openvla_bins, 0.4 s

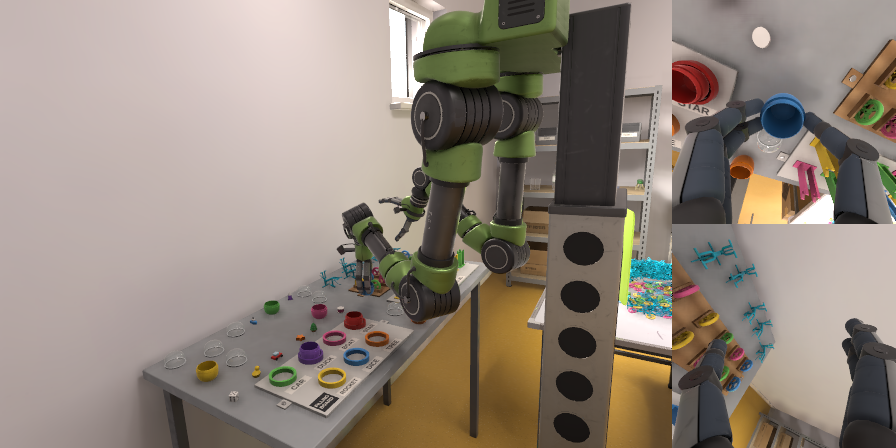R 202 -18 1494, -53 31 79, -33 -93 15, 126, tips 0 -75 146, 12 74 147, -12 74 147. L 94 188 1260, 6 97 21, 25 -22 94, 41, tips 0 29 145, 12 -30 146, -12 -28 147. Base. Camera 532, -6 -98 -21

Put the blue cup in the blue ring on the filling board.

128 128 128 128 128 128 255 128 128 128 128 128 128 128 128 128 116 137 59 128 128 128 52 128 128 128 128 128 128 128 128 128 128 128 128
